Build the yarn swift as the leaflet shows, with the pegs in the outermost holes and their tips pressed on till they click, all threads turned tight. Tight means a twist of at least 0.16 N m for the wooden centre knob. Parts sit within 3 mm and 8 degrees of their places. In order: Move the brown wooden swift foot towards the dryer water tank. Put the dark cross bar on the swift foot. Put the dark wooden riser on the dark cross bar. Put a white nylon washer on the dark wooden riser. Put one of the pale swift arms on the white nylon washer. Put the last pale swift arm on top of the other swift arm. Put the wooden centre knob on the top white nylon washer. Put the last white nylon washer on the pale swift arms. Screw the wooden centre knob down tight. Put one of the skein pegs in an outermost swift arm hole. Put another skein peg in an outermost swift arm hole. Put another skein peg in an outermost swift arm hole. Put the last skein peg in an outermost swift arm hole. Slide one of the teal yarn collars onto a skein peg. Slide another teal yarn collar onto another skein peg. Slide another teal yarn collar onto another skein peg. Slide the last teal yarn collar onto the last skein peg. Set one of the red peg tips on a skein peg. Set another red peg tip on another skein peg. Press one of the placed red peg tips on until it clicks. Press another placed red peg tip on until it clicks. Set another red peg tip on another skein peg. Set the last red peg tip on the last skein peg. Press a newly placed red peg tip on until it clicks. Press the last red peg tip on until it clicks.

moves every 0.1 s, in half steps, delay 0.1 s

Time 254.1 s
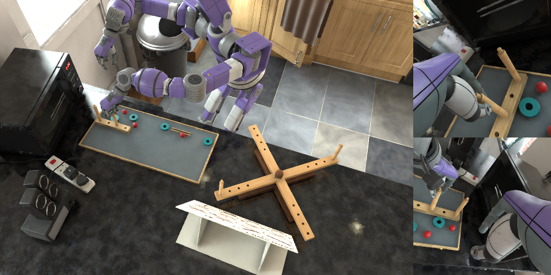C555 R390776540500600500436500423015t515526625i515568626m507543574r490540566e411755629 L395806494500600500586500551003t515467624i516441625m506456572r490460563e490757489

Lm500500497
Li501509497m500500497r500500497
L500498500
L500490500m500500497r500499497
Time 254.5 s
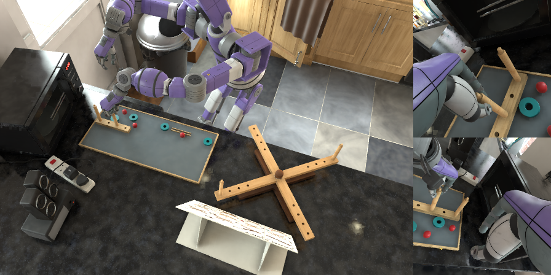C555 R390776540500600500436500423015t515526625i515568626m507543574r490540566e411755629 L395806494500600500586500551002t515466624i516441625m506456568r490460560e490757489

R499502498t500501500i500499500 L500478500
R492506486 L506460498m500500497r500499498
R487512468 L514446495
R477522445 L536450481e533468471
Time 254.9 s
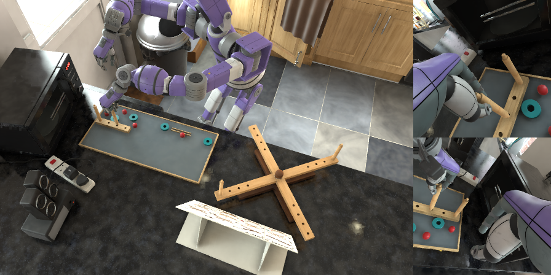C555 R389776538500600500436500423014t515526625i515568626m507543574r490540566e411755628 L396799494500600500586500551002t515466624i516441625m506456565r490459557e491755489

R468530425 L559462472m500499498r500499499e550472454
R463536408500498500500 L581474461e574478439
R462536406 L590486457
R459540406 L599490456
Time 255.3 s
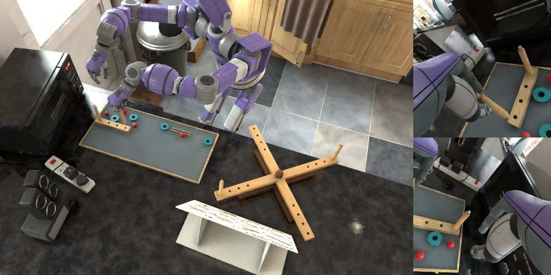C555 R382783521501600501436501423014t515527625i515567626m507543574r490540566e409756614 L410792487500600500586500551003t515466624i516441625m506455563r490458556e501749479

R460542410 L600492457
R471542429 L597492457502502499500
R478546449 L597490457e599500463
R487538472e506510478 L594492459e594498477
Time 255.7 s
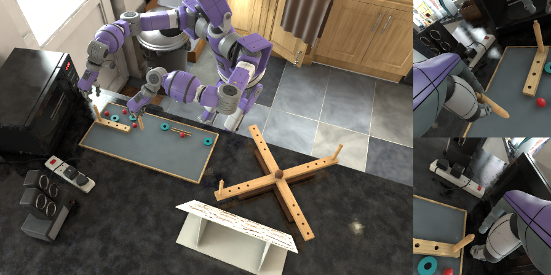C555 R375792504501600501437501423014t515527625i515567626m507543574r490540566e411759594 L431790478499600500586501551003t515466624i516441625m506455563r490457556e522749467

R495526489 L586494462
R499512498 L567494469
L543498481
L520498490
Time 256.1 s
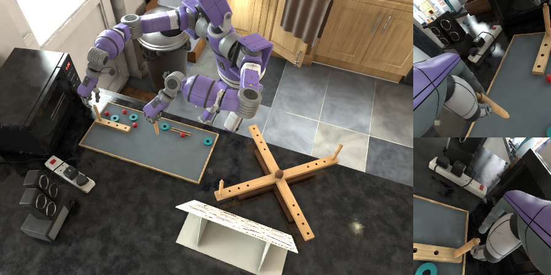C555 R374797501500600500436500423014t515527625i515567626m507543574r490540566e412761590 L448788471499600501586500550003t515466624i516441625m506455563r490457556e541750463

hold
L500500500499500498500
hold
R500502500
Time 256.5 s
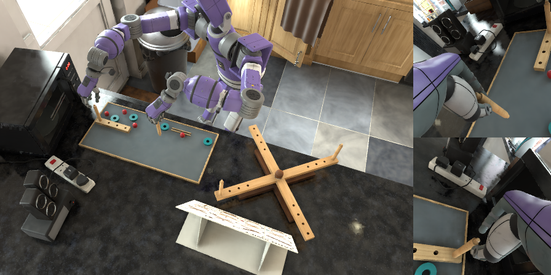C555 R374797502500600500436500423014t515527625i515567626m507543574r490540566e412761591 L450788470500600500586500550003t515466624i516441625m506455563r490457556e544750463

R500520500
R498538501498498501500
R498540501
R498532501500500500500
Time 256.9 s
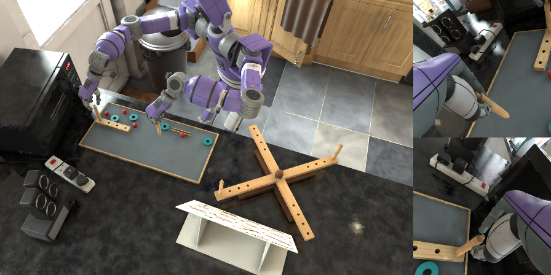C555 R373803502500600500437500422014t515527625i515567626m507543574r490540566e412764591 L450788470500600500586500550003t515466624i516441625m506455563r490457556e543750463

R500518500
hold
hold
Rt500504500i500495500
Rt500506500i500493500
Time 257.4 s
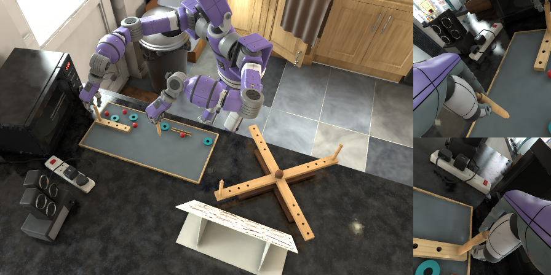C555 R373806502500600500437500422014t515527625i515567626m507543574r490540566e412766592 L450788470500600500586500550003t515466624i516441625m506455563r490457556e543750463

Ri501492500
Rt500505500i501492500
Rt500505500i501492500
Rt500502499i500496498
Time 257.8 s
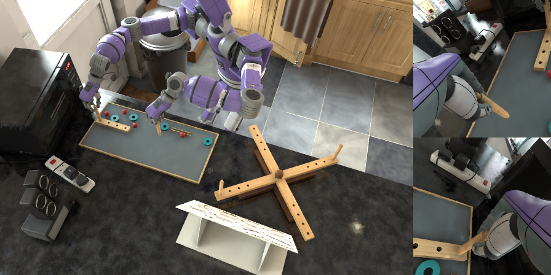C555 R373806502500600500437500422005t515532625i516560626m507543574r490540566e412766592 L450788470500600500586500550003t515466624i516441625m506455563r490457556e543750463

Rt501507498i501492497m500500499r500500499
Rt501511496i502489495m500500497r500500497
Rt501512496
Rt501512496i502489496m500500497r500500497
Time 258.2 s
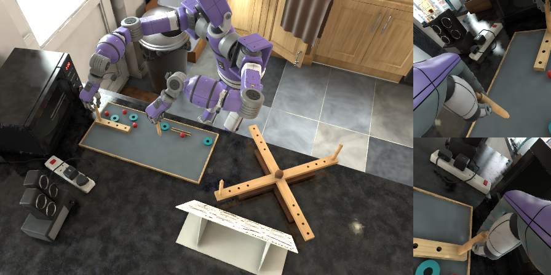C555 R373806502500600500437500422003t515532625i516558626m507543573r490540565e412766592 L450788470500600500586500550003t515466624i516441625m506455563r490457556e543750463

Rt501511497m500500497r500500497
Rm500500497 Lt502490497r500499500
Rm500500497r500500497
R500494500 L504500495
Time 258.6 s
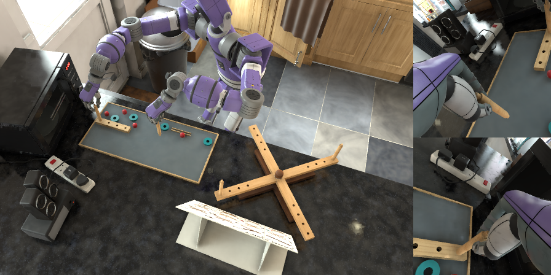C555 R373806502500600500437500422003t515533624i516558626m507543569r490540561e412766592 L450788470500600500586500550003t515466624i516441625m506455563r490457556e543750463

R500466500m500500497r500501497 L520500473
R500436500 L541500451
R502422499 L551500441
R502424499m500501497r500501498 L549500442e557506501
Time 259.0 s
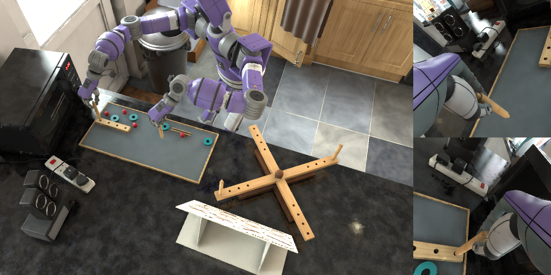C555 R373799502500600500437500422003t515533624i516558626m507544566r490541558e412763591 L454788464500600500586500550003t516466624i516441625m506455563r490457556e549752462

R502456499 L528500467
R500484500 L509500489
hold
R498500501
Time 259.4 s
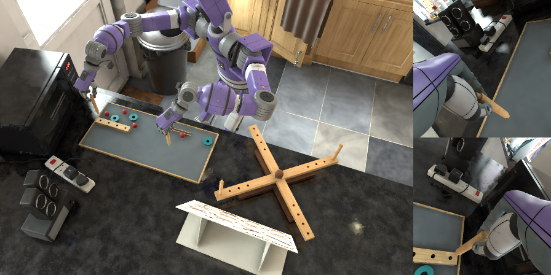C555 R374788502500600500437500422003t515533624i516558626m507545563r490542556e413758589 L461788456500600500586500550003t516466624i516441625m506455563r490457556e556753462

hold
B499502500
B496505500
B494509500
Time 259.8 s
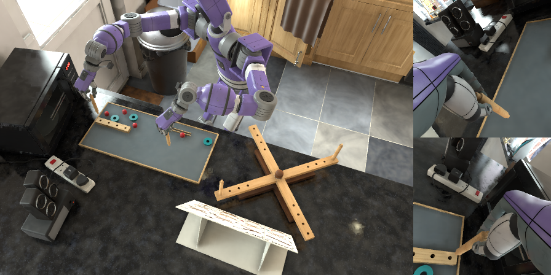C555 R374788502500600500437500422003t515533624i516558626m507545563r490542556e413758589 L461788456500600500586500550003t516466624i516441625m506455563r490457556e557753462

B491513500
B489517500
B486521500
B484524500
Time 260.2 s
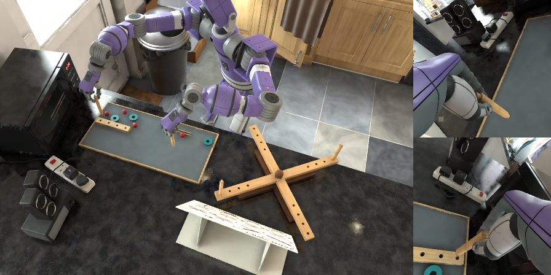C555 R380788500500600500437500422003t515533624i516558626m507545563r490542556e419758588 L467788455500600500586500550003t516466624i516441625m506455563r490457556e563753461

B483526500
B481528499
B480530499
B478533500
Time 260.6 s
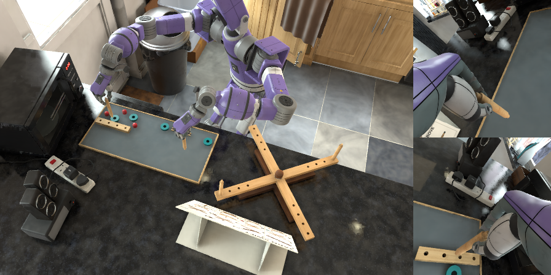C555 R393788496500600500437500422003t515533624i516558626m507545563r490542556e433758584 L480788451500600500586500550003t516466624i516441625m506455563r490457556e576753457

B477535500
B476536500
B475537499
B475538499
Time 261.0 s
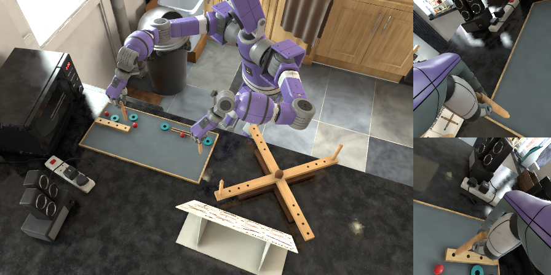C555 R411788491500600500437500423003t515533624i516558626m507545563r490542556e450758579 L498788446500600500586500550003t516466624i516441625m506455563r490457556e593753452

B475538500
B475537500
B475537499
B476536499
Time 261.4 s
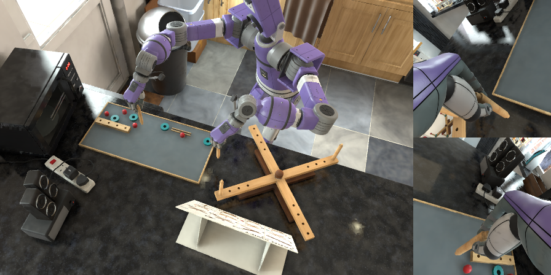C555 R430788486500600500437500423003t515533624i516558626m507545563r490542556e470758573 L517788440500600500587500550003t516466624i516441625m506455563r490457556e613753446

B476535500
B477534500
B479532500
B481529500
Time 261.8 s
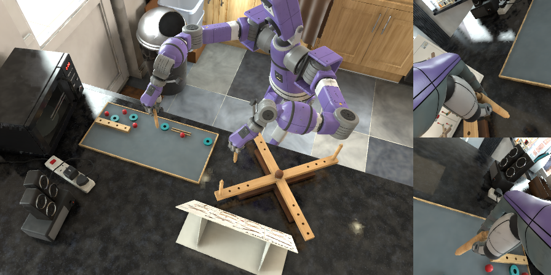C555 R448788481500600500437500423003t515533624i516558626m507545563r490542556e488758568 L535788435500600500587500550003t516466624i516441625m506455563r490457556e631753441

L496500501 B482526500
B484524499
B487521499
B489517500
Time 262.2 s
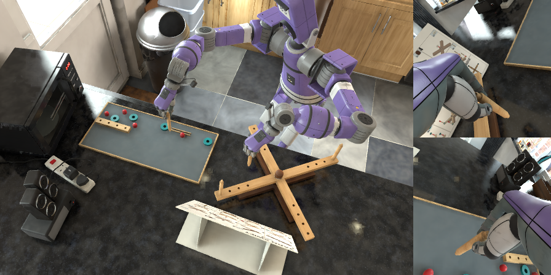C555 R462788477500600500436500423003t515533624i516558626m507545563r490542556e502758564 L549788431500600500587500550003t516466624i516441625m506455563r490457556e644753436

B491513500
B493510500
B495506500
hold
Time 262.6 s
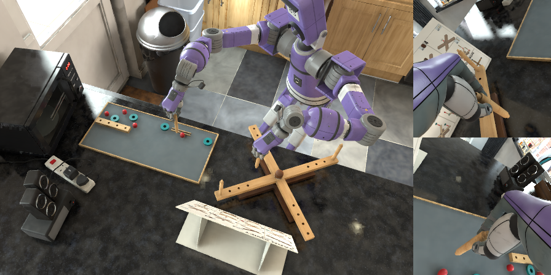C555 R469788475500600500436500423003t515533624i516558626m507545563r490542556e509758562 L556788429500600500587500550003t516466624i516441625m506455563r490457556e651753434

hold
Rt502512497r500501500
hold
hold
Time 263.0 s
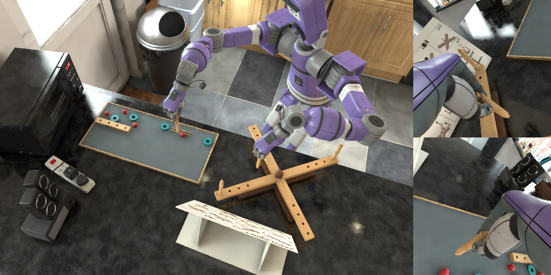C555 R469788475500600500436500423003t515533624i516558626m507545563r490542556e509758562 L556788429500600500587500550003t516466624i516441625m506455563r490457556e652753434

R518498502 L509494489500498500500
R535498504500502500500 L517490473500496500500
R561496506 L529482452500494500500
R585492505500504500500 L541476434500494500500
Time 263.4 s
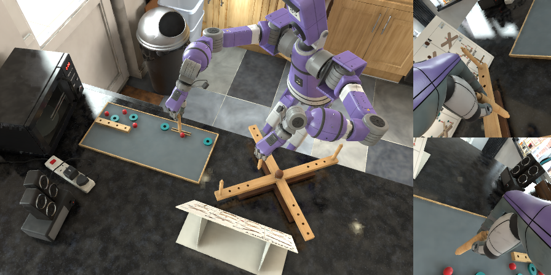C555 R473788475500600500436500423003t516533625i516558626m507545563r490543556e509758564 L558787426500600500586500551003t516466624i516441625m506455563r490457556e654753434

R596492507500506500500 L548472423500492500500
R602492508502504499500 L552470418500490500500
R602492508502504499500e501484504 L550470419500490500500
R603490507502504499500 L549472420500490500500
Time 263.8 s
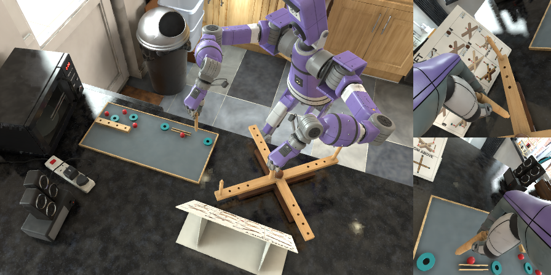C555 R494787477499600500434499425003t516533625i516558626m507545563r490543556e508758569 L569781410500600500583500556003t516466624i516441625m506455563r490457556e660753435

R606490507502504499500 L551476417498490501500e517494503
R603492507502504499500 L552488418498490501500e511496502
R605490508502506499500 L552500415498490501500e507500500
R605490508 L551510417500490500500e503504500
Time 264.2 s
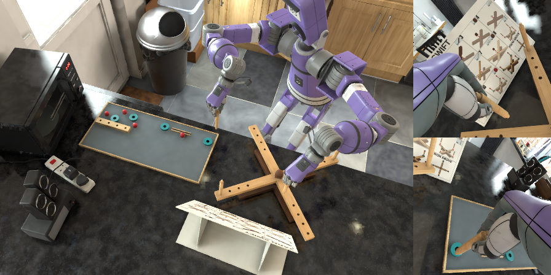C555 R516785479499600500431499428003t516533625i516558626m507545563r490543556e509754566 L580776392500600500578500562003t516466624i516441625m506455563r490457556e663752436

R606492507502504499500 L552516415500490500500e499504498
R605492506502504499500 L552516415497490500500
R603494507502504499500e527466448 L551518417497490500500
R596496507500504500500e532440459 L547520422500490500500
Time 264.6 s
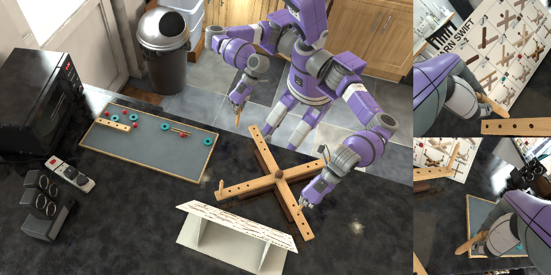C555 R539783480499600500428499430003t516533625i516558626m507545563r490543556e512750557 L591779373499600501573500568003t516466624i516441625m506455563r490457556e663753436

R574510506502504499500e531446468 L535528440500492500500
R555520505e521472475 L526534457497494500500
R528524502 L512532479
R510518500500500500500 L504520492
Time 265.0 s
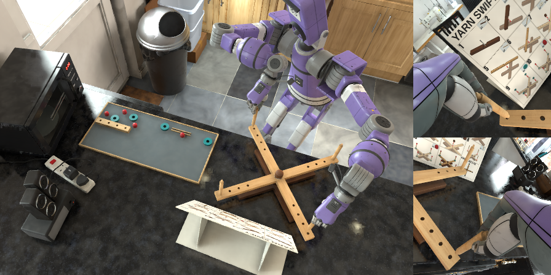C555 R556785482499600500426500432003t516533625i516558626m507545563r490543556e518741549 L600786359499600501569500572003t516466624i516441625m506455563r490457556e658754435

R501514502 L500514500
hold
hold
hold
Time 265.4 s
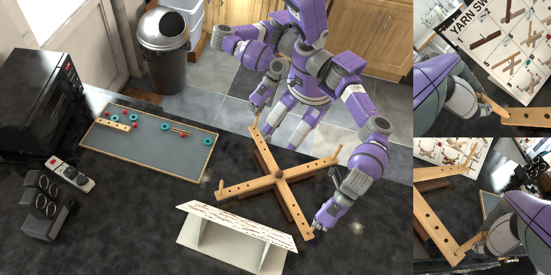C555 R558788482499600500426500432003t516533625i516558626m507545563r490543556e519742548 L601788359499600500569500572003t516466624i516441625m506455563r490457556e659756435

hold
hold
Lt500491498
L497498500
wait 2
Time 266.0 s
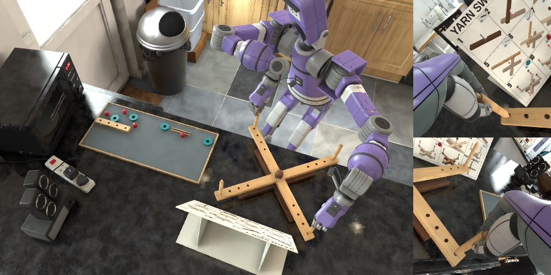C555 R558788482499600500426500432003t516533625i516558626m507545563r490543556e519742548 L600788358499600500569500572003t515466624i516441625m506455563r490457556e659756435

hold
R500504500 L498504501
R498510501 L498506501
L497506500
hold
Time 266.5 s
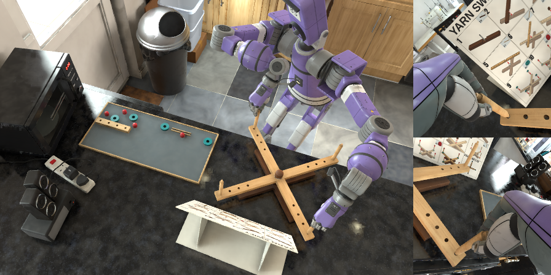C555 R558789482499600501426500432003t516533625i516558626m507545563r490543556e519743548 L600789359499600500569500572003t515466624i516441625m506455563r490457556e659756435

L500500500
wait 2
Lt501490497
L501500502
R498502501 L504500502
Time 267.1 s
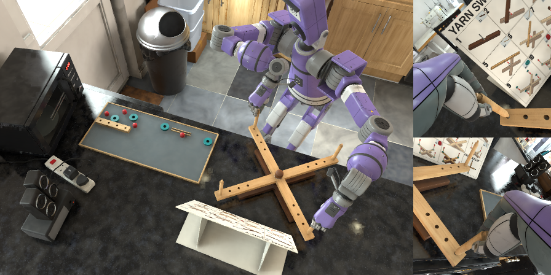C555 R557789482499600500426500432003t516533625i516558626m507545563r490543556e518743548 L600789359499600500569500572003t515466624i516441625m506455563r490457556e659756435

R498504501
R500508500
R500508500
R500510500 L500500500
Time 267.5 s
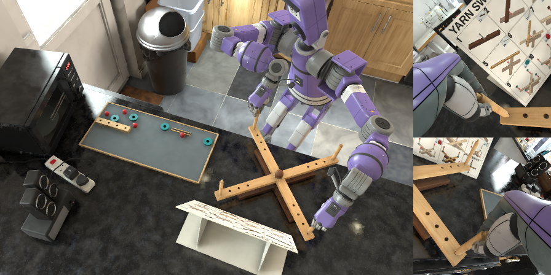C555 R557790482499600500426500432003t516533625i516558626m507545563r490543556e518743548 L600789359499600500569500572003t515466624i516441625m506455563r490457556e659756435

R500508500
hold
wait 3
L500502500
L500504500
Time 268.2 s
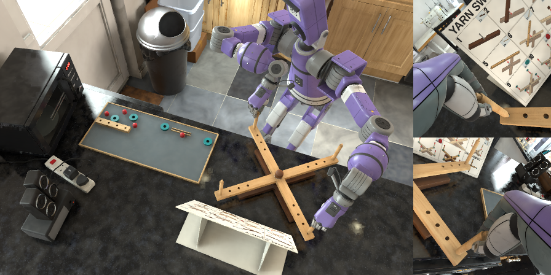C555 R557791482499600500426500432003t516533625i516558626m507545563r490543556e518744548 L600789359499600500569500572003t515466624i516441625m506455563r490457556e659756435

Rt500512497 L500506500
L500508500
L500508500
L500506500
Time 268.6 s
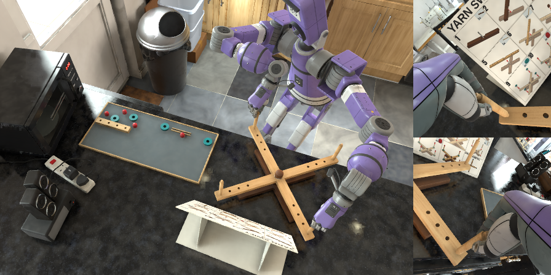C555 R557791482499600500426500432003t515533625i516558626m507545563r490543556e518744548 L600791359500600500569500572003t515466624i516441625m506455563r490457556e660757435

hold
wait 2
R500504500 L500504500
R500508500 L500510500t502490497
R500510500 L500512500
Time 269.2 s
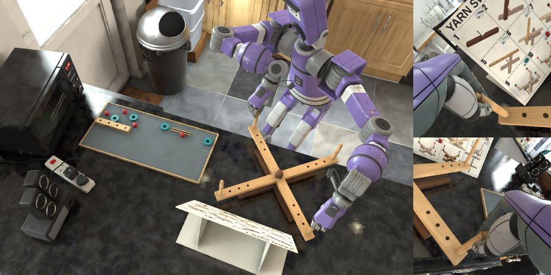C555 R557791482499600500426500432003t515533625i516558626m507545563r490543556e518744548 L600792359499600500569500572003t515466624i516441625m506455563r490457556e660757435

R500510500 L500510500
R500508500 L500506500
hold
R500500500
